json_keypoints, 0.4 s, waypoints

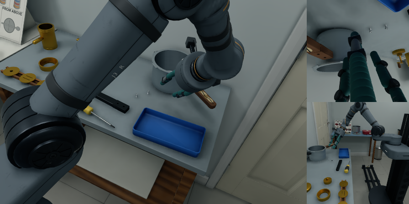R 651 -105 109, 46 43 -78, -89 26 -38, 51. Base. Camera 66 -242 592, 68 23 -69, 41 -91 10
{"arm": {"points": [595.6, -157.3, 202.1, 682.3, -114.6, 122.5, 618.8, -95.7, 95.6]}, "base": [0.0, 0.0, 0.000]}

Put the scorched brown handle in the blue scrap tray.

{"arm": {"points": [629.5, -221.3, 239.4, 692.7, -199.8, 133.4, 645.2, -146.8, 140.0]}}
